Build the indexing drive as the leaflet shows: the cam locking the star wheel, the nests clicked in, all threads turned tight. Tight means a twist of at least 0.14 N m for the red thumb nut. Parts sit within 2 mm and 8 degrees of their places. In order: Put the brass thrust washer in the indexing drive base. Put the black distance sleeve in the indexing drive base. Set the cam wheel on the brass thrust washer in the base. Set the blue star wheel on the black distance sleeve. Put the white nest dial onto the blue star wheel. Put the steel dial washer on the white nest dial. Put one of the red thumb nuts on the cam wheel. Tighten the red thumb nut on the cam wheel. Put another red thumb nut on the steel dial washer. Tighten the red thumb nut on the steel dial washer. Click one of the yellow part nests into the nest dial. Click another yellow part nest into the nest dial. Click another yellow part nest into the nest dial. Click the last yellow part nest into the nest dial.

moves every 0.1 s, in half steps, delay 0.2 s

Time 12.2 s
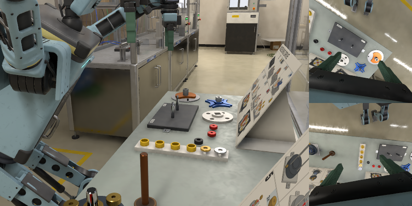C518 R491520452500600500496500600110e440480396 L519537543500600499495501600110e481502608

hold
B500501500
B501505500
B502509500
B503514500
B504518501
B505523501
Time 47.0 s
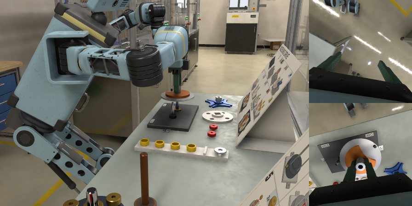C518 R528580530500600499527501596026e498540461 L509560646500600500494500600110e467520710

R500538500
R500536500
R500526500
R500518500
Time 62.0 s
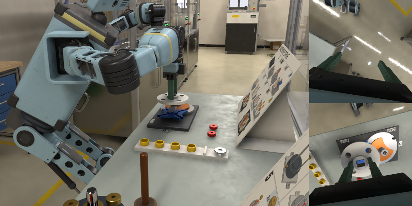C518 R522579510500600500527500596043e482540446 L508560646500600500494500600110e467520710

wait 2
R500506500502500501500
R501512498505500503500
R503516497507500504500
R501518498507500504500
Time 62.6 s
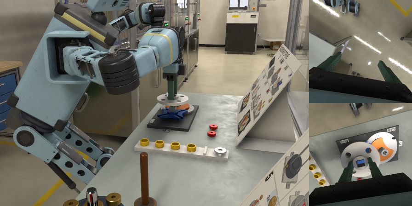C518 R522580510499600502528498596043e481541445 L508560646500600500494500600110e467520710

R501516498507500504500
R501514498505500503500
R502512499502500501500
R500508500
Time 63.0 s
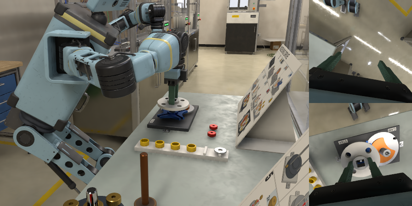C518 R522584509496600507528494596043e479543444 L508560646500600500494500600110e467520710

R499504502
R497500505
R496500507
R497502505
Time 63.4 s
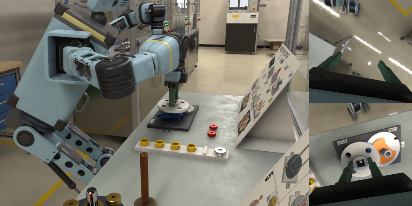C518 R522585510496600507528494596043e479543444 L508560646500600500494500600110e467520710

R499504504500498500500
R499504502498498499500
R501506502494500495500
R500506500492500494500
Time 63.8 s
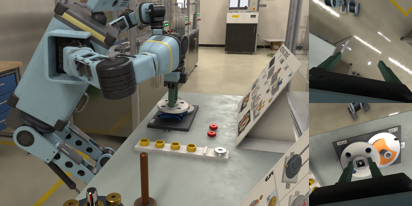C518 R522586510497600506528495596043e480543444 L508560646500600500494500600110e467520710

R500508500493500496500
R500512500495500497500
R500512500
R500510500
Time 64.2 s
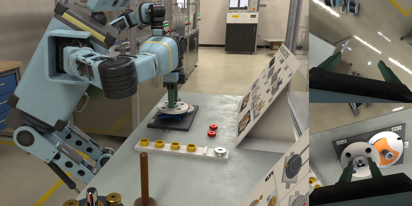C518 R522588510500600501528499596043e481544445 L508560647500600500494500600110e467520710

R500506500
R500504500
hold
hold
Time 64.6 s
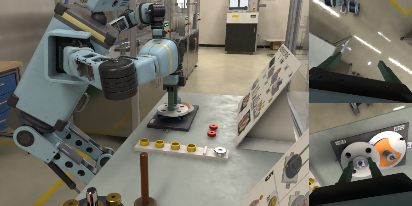C518 R522590510500600500527500596043e481545445 L508560646500600500494500600110e467520710

hold
R500500500500500500511
hold
hold
hold
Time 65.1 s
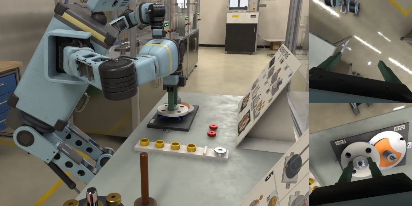C518 R522590510500600500527500596050e481545445 L508560646500600500494500600110e467520710

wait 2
R500482500e502488501
R501462496e499478498
R507444481
R514438464500502500493
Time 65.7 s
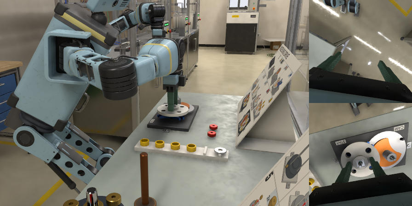C518 R522587510500600500527500596054e481542445 L508560646500600500494500600110e467520710

R528460439500506500500
R538486418498506501500
R539500409498506501500
R541500408500506500500
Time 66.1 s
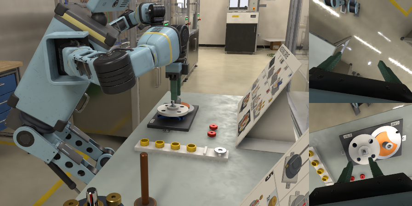C518 R525577502500600500529499596047e478540443 L508560647500600500494500600110e467520710

R541500408500508500500
R541500408500508500500
R541500408499506498500e488494493
R541500406499506498500
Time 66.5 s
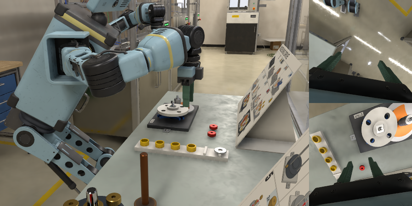C518 R535577480499600501535500594047e471541439 L508560646500600500494500600110e467520710

R541498408498508499500
R543500408498508499500
R544506410499506498500
R539514415500506500500
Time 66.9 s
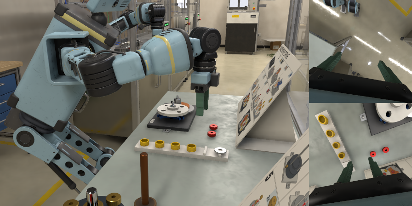C518 R542577462500600500539500592047e471540439 L508560646500600500494500600110e467520710

R532532432
R522548456498504499500
R511552476
R507546489
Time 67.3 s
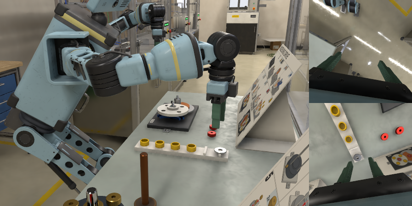C518 R551582442499600501543500590047e475542441 L508560646500600500494500600110e467520710

R503534497
R502520501
R500508500
hold
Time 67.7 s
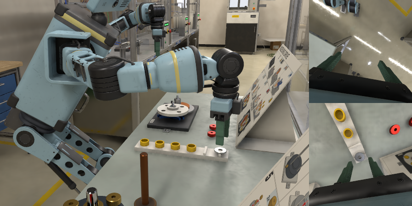C518 R552591440500600500544500590047e475544441 L508560646500600500494500600110e467520710

hold
hold
hold
R498510499
R494520500
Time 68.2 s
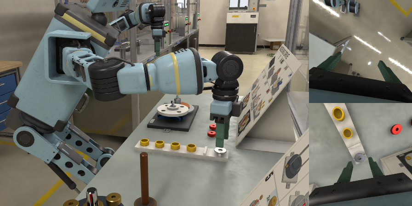C518 R552592440500600500544500590047e475544441 L508560646500600500494500600110e467520710

R494524500
R496520499
R499516498
R500516500
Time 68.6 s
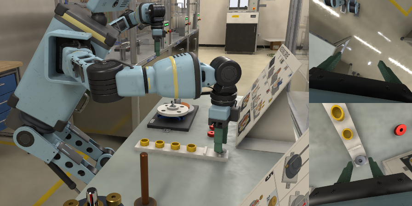C518 R551596440500600500544500590047e474545441 L508560646500600500494500600110e467520710

R500510500
hold
hold
R500500500500500500476
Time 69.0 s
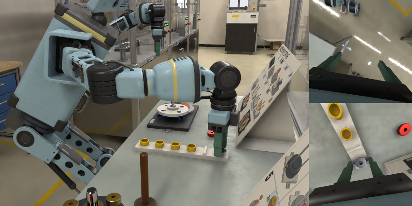C518 R551598440500600500544500590047e473546441 L508560646500600500494500600110e467520710

hold
hold
hold
hold
hold
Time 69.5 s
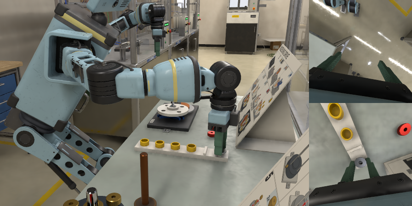C518 R551598440500600500544500590034e473546441 L508560646500600500494500600110e467520710

R500478500
R499454502e502478499
R492428515
R485418532
R474432558
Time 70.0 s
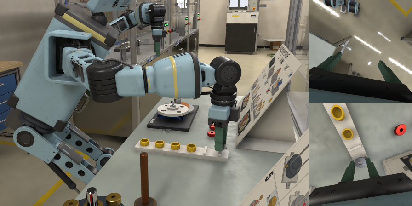C518 R551591440500600500544500590034e473542440 L509560646500600500494500600110e467520710

R464458582
R459482594
R457496601
R458502603
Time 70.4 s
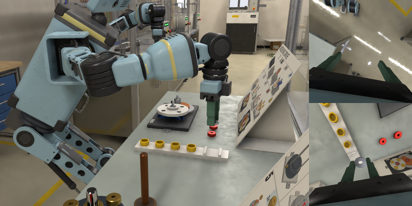C518 R545579454501600499544500590034e470540439 L508560646500600500494500600110e467520710

R455502601
R455502601
R457502601e520496511
R458502603e527494515
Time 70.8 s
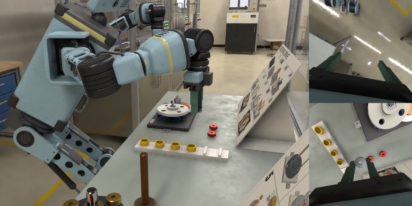C518 R536579476501600499544500590034e470541439 L508560646500600500494500600110e467520710

R457500601e532498517
R460502596e538500522
R464504588e542498527
R475512562e529500519
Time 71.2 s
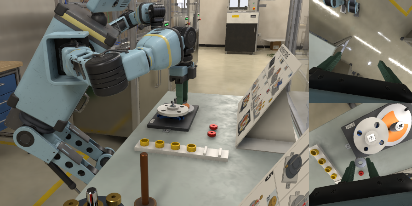C518 R526579498501600499544500590034e477540443 L508560646500600500494500600110e467520710

R485520534
R493516512
hold
hold
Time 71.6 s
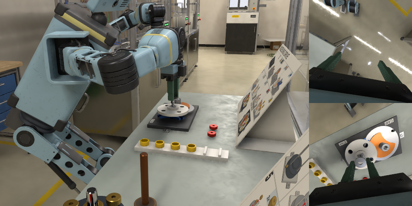C518 R522581510500600500544500590034e481541445 L508560646500600500494500600110e467520710

hold
hold
R500500500
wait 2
R500506500
R500514500
R500516500
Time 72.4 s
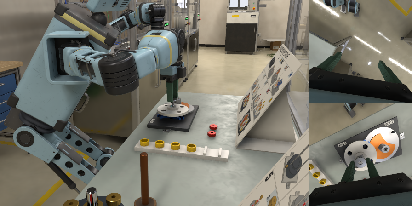C518 R522582510501600500544500590034e481541445 L508560646500600500494500600110e467520710

R500514500
R500514500
R500514500
R500514500
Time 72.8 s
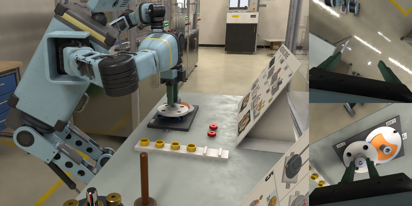C518 R522586510500600500544500590034e481542445 L508560646500600500494500600110e467520710

R500512500
R500508500
hold
hold
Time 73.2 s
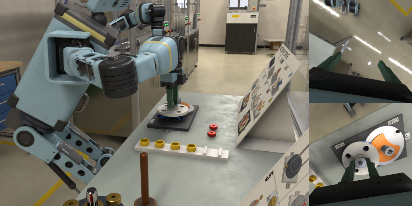C518 R522588510500600500544500590034e481543445 L508560646500600500494500600110e467520710

R500500500500500500511
hold
hold
hold
hold
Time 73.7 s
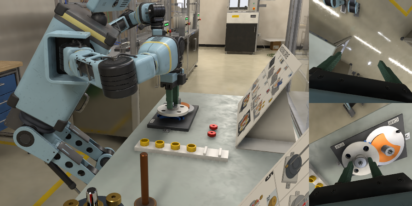C518 R522588510501600500544500590045e481543445 L508560646500600500494500600110e467520710

hold
R500482500
R503462497500500500495
R525452486500496500500
R548452473500492500500
R568470461500490500500
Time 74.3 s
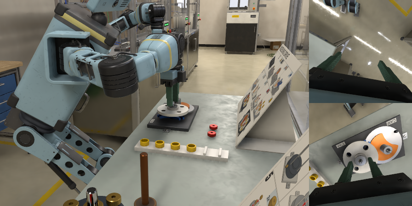C518 R523583509501600500543500590040e482541445 L508560646500600500494500600110e467520710

R582490454500488500500
R589500450500488500500e522496516
R589504450500488500500e525494520
R580516455499488498500
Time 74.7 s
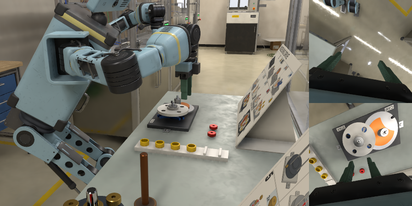C518 R538577500500600501536500593040e485540448 L508560646500600500494500600110e467520710

R568532461498490499500
R548550471498494499500
R529560485499496498500
R513560494
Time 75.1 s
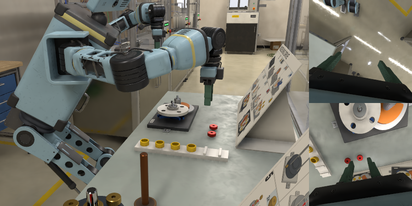C518 R554582491500600500529500596040e490542452 L508560646500600500494500600110e467520710

R504550499
R500536500
R500520500
hold
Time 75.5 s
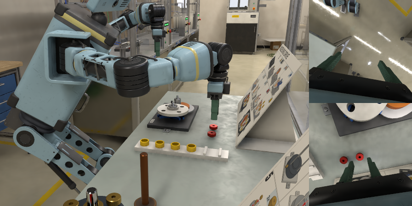C518 R557594490500600500527500596040e489546452 L508560646500600500494500600110e467520710

R500502500
hold
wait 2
R498510499
R496520499
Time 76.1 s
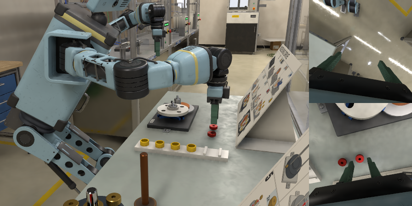C518 R557595490500600500527500596040e489546452 L508560646500600500494500600110e467520710

R498522499
R499520498
R499518498
R500514500
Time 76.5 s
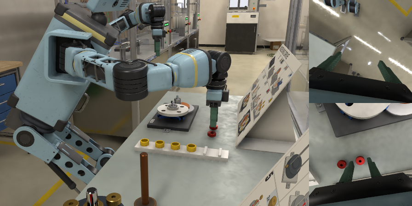C518 R556599489500600500527500596040e489548451 L508560646500600500494500600110e467520710

R500508500
hold
hold
R500500500501500502476
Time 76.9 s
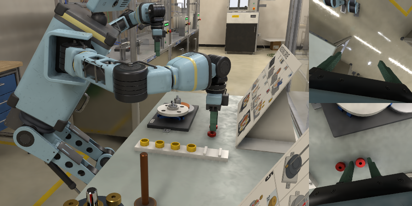C518 R556602489500600500527500596040e489549451 L508560646500600500494500600110e467520710

hold
R500500500500500500500
hold
hold
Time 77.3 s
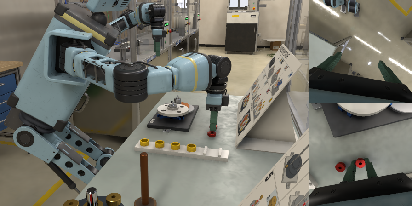C518 R556602489499600500527500596027e489549451 L508560646500600500494500600110e467520710

hold
R500482500
R500462500
R499436502
